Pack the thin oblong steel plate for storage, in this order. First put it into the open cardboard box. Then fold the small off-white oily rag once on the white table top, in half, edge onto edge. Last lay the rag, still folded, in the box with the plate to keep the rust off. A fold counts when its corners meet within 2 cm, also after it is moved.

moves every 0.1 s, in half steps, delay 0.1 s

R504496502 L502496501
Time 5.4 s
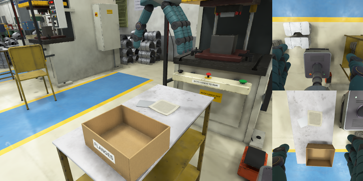C523 R524524428500600500576500435202t500381732i537616735m500616735r463616735e599354419 L590535224500600500423500564202t500620732i537383734m500383734r463383734e655367268

R506504505500504500500t500506500i500494500m500494500r500494500
R510516511502510501500t500511500i500489500m500489500r500489500
R517534521502520501500t500511500i500489500m500489500r500489500 L504498500
R521548530501528503500t500509499i500489499m500489499r500489499
R525558536503532504500t500507499i500489499m500489499r500489499
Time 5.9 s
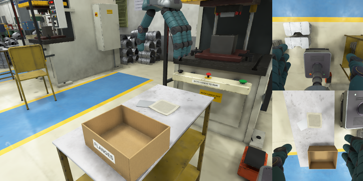C523 R526531432500600501566501425182t500393732i537603735m500603735r463603735e596357422 L590535224500600500424500564202t500620732i537383734m500383734r463383734e655367268

R528562540504534502500t500506500i500489500m500489500r500489500
R528562540505536503500t500507500i500488500m500488500r500488500
R530564540505536503500t500508500i500487500m500487500r500487500
R528564540505534503500t500508500i500488500m500488500r500488500
R525562541505534503500t500509499i500488500m500488500r500488500
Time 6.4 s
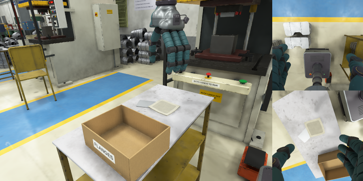C523 R533550443500600504538504408152t500404732i537584734m500584734r463584734e588366427 L590535224500600500423500564202t500620732i537383734m500383734r463383734e655367268

R526564539505536503500t500509499i500487500m500487500r500487500
R525566536505536503500t500510500i500488500m500488500r500488500
R524566533505534503500t500510500i500488500m500488500r500488500
R522566533505534503500t500511500i500488500m500488500r500488500
R520568532505536503500t500512500i500488500m500488500r500488500
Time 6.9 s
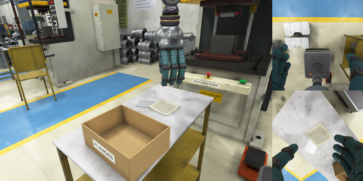C523 R539569452500600508505508400120t500417732i537566734m500566734r463566734e577378430 L590535224500600500423500564202t500620732i537383734m500383734r463383734e655367268

R518570528504536500500t500512500i500488500m500488500r500488500
R517568526504534500500t500512500i500488500m500488500r500488500
R516566523506532501500t500511500i500495500m500495500r500495500
R512554517506526501500t500512500i500495500m500495500r500495500
R507538512504518500500t500512500i500496500m500496500r500496500
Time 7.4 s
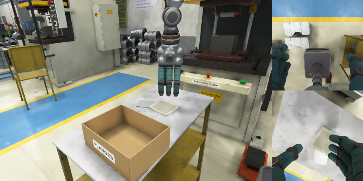C523 R543586458503599510476510403092t500432732i537553734m500553734r463553734e567391431 L590535224500600500423500564202t500620732i537383734m500383734r463383734e655367268

R506520507503510499500t500512500
R505506503502504501500t500506500i500499500m500499500r500499500
Rt500507499i500495499m500495499r500495499
Rt500502500i500499500m500499500r500499500
Rt500502500
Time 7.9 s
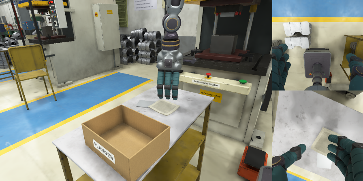C523 R543590459504599511470512405074t500445732i537548734m500548734r463548734e563396430 L590535224500600500423500564202t500620732i537383734m500383734r463383734e655367268

Rt500510499i500496500m500496500r500496500
R502496501t500502500i500501500m500501500r500501500
R504494502t500504500i500499500m500499500r500499500
Rt500498500i500503500m500503500r500503500
hold
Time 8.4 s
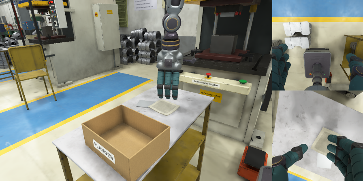C523 R543590460504599511470512405070t500449731i537547734m500547734r463547734e563396430 L590535224500600500423500564202t500620732i537383734m500383734r463383734e655367268

Rt500499500
hold
R502500501
R503512504
R503528504
R502540505
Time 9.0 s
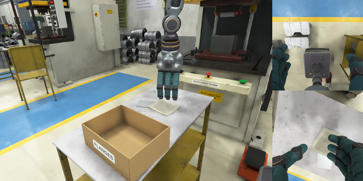C523 R543592460504599511470512405072t500449731i537549734m500549734r463549734e562397430 L590535224500600500423500564202t500620732i537383734m500383734r463383734e655367268

R500542504
R501534503
R503524499
R503510499
hold
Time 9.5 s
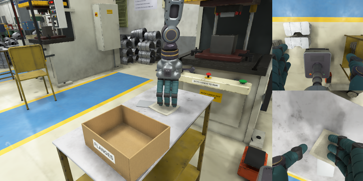C523 R543602461504599511470512405072t500449731i537549734m500549734r463549734e559407432 L590535224500600500423500564202t500620732i537383734m500383734r463383734e655367268

hold
hold
R502500501
R502504501
hold
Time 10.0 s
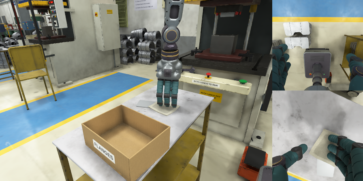C523 R543603461504599511470512405072t500449731i537549734m500549734r463549734e558408432 L590535224500600500423500564202t500620732i537383734m500383734r463383734e655367268

hold
hold
hold
R503502499
R503504499r500501501
Ri500501501m500501501
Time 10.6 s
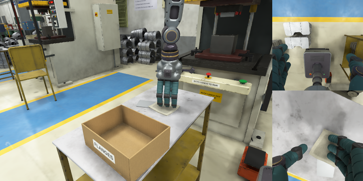C523 R543603461504599511470512405071t500449731i537548734m500548734r463548734e558408432 L590535224500600500423500564202t500620732i537383734m500383734r463383734e655367268

hold
hold
R518502495
R536500488
R559500482
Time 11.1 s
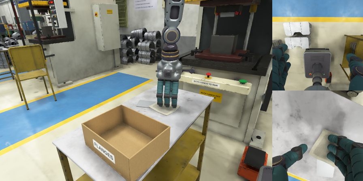C523 R545603460503599510470511405071t500449731i537548735m500548735r463548735e558407432 L590535224500600500423500564202t500620732i537383734m500383734r463383734e655367268

R571498476r500502500
R567486479i500502500m500502500
R547472485
R495462496498500499500i500501500m500501500
R445462505496502500500i500499500m500499500r500499500
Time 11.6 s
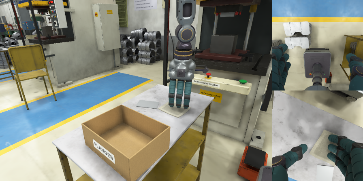C523 R558600455502599511470511405073t500449731i537550735m500550735r463550735e559402428 L590535224500600500423500564202t500620732i537383734m500383734r463383734e655367268

R412472514494502499500
R401484518492502498500
R398490516491502500500
R399490517491502505500
R405490515492504507500
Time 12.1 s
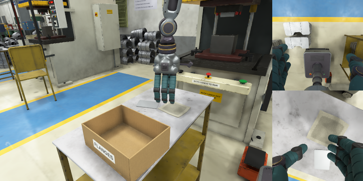C523 R537595458504600506469507405072t500449731i537549735m500549735r463549735e564402437 L590535224501600500423500564202t500620732i537383734m500383734r463383734e655367268

R414488515492502507500
R433492511
R456494508496502505500
R479496503
R495496502500500504500
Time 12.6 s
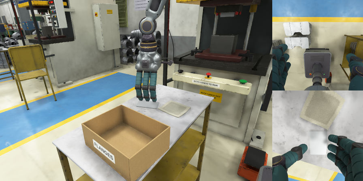C523 R515594461502600500466500406072t500449731i537549735m500549735r463549735e566409445 L590535224500600500424500564202t500620732i537383734m500383734r463383734e655367268

hold
hold
R501512503
R496528505
R496542505500498500500
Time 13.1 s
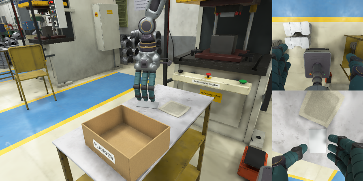C523 R515595461500600500467500406072t500449731i537549735m500549735r463549735e566409445 L590535224500600500423500564202t500620732i537383734m500383734r463383734e655367268

R493542506
R499536502
R500526500
R503512499
hold
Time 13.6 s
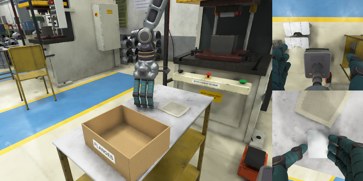C523 R513605462501600499468500405071t500449731i537549735m500548734r463548734e564419447 L590535224500600500423500564202t500620732i537383734m500383734r463383734e655367268

hold
Rt500500501m500501500
hold
R504502502r500501500
R502500501
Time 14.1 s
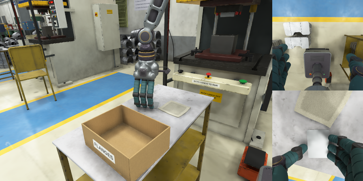C523 R513605462500600500468500405071t500449732i537549735m500549734r463548734e564419447 L590535224500600500423500564202t500620732i537383734m500383734r463383734e655367268

hold
R503498499t500499500
hold
Rt500498500
Rt500503500i500497500m500497500r500498500
Rt500505500i500495500m500495500r500495500
hold
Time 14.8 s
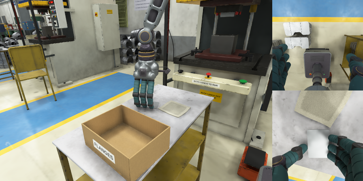C523 R513605462500600500467500405071t500449732i537549735m500549734r463549734e563419446 L590535224500600500423500564202t500620732i537383734m500383734r463383734e655367268

Rt500505500i500495500m500495500r500495500
R503500499t500505500i500495500m500495500r500495500
Rt500505500i500495500m500495500
Rt500505500i500495500m500495500r500495500
Rt500505500i500495500m500495500r500495500
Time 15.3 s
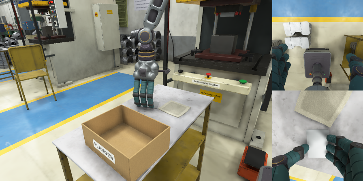C523 R513605462500600500467500405057t500456732i537542735m500541734r463541734e563419446 L590535224500600500423500564202t500620732i537383734m500383734r463383734e655367268

Rt500505500i500495500m500495500
Rt500505500i500495500m500495500r500500501
Rt500505500i500495500m500501500r500501500
Rt500501500i500499500
Rt500510497i500494498m500494498r500494498
Rt500520493i500489497m500488497r500488497
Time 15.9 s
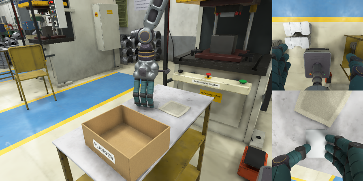C523 R513605462500600500467500406049t500461732i537539735m500539735r463539734e563419446 L590535224500600500423500564202t500620732i537383734m500383734r463383734e655367268

R504498500t500528490i500484496m500484496r500484496
R504486500
R504470497
R500458491499506502500
R497456483500516500500
R495454473500526500500
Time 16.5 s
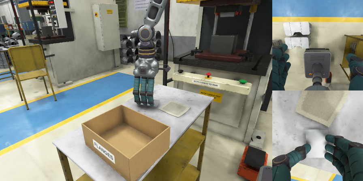C523 R513601462500600500466500406049t500461732i537539735m500539735r463539735e564415445 L590535224501600500423500564202t500620732i537383734m500383734r463383734e655367268

R491450463500532500500
R489448462501534498500
R488448459499534497500
R490448460499536497500
R491450458498536499500
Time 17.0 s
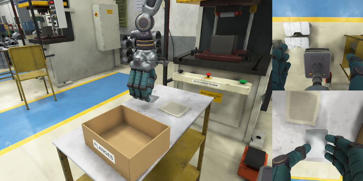C523 R510589453499600500440500420049t500461732i537539735m500539735r463538735e562404436 L590535224500600500424500564202t500620732i537383734m500383734r463383734e655367268

R489454457500536500500
R490458456499534497500
R487462452499534497500
R489466453499536497500
R488472450500536500500
